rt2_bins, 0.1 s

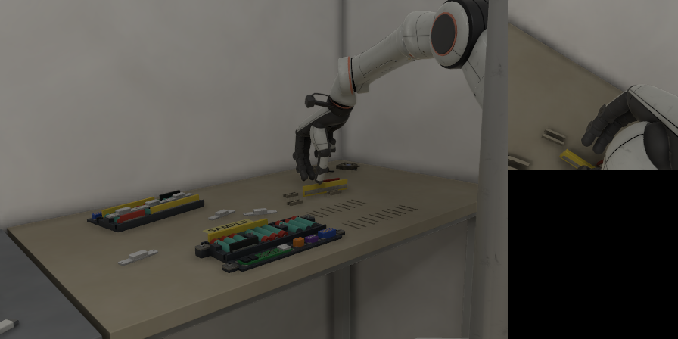R 782 294 855, 0 1 -100, 85 52 1, 28, tips 22 42 176, 34 91 178, 9 91 178, -14 57 94, -31 55 85. Base. Camera -518 355 1149, 98 7 -21, 7 -100 -3

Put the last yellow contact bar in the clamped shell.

0 128 128 124 127 128 128 217 128 130 128 128 126 128 128 126 128 128 128 128 128 128 128 128 128 128
